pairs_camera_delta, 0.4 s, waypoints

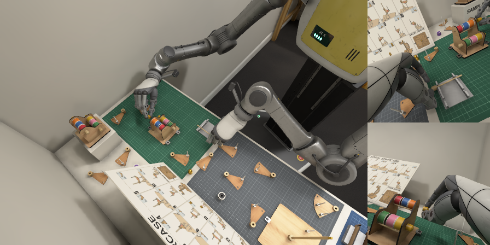R -138 -31 787, 2 99 14, -47 13 -87, 0, tips 17 39 135, 17 64 135, 7 47 75, -11 44 67. L 120 49 774, -14 35 93, 67 -66 34, 9, tips 17 -33 122, 18 -68 123, 7 -47 79, -11 -43 70. Base. Camera 737, -4 -50 -87

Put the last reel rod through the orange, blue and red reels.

R: position x=+0 y=+0 z=+0 grip=-1 thumb thumb_x=-1 thumb_y=+3 thumb_z=+0 index index_x=+0 index_y=-3 index_z=-1 middle middle_x=+0 middle_y=+0 middle_z=+0 ring ring_x=+0 ring_y=+0 ring_z=-1 | L: position x=-3 y=+13 z=+22 rotation rx=+0.1 ry=-0.1 rz=+0.1 grip=-1 thumb thumb_x=+0 thumb_y=+0 thumb_z=+1 index index_x=+0 index_y=+0 index_z=+1 middle middle_x=-1 middle_y=+0 middle_z=+1 ring ring_x=+1 ring_y=+0 ring_z=+1 | base forward=+0 left=+0 turn_left=+0.0
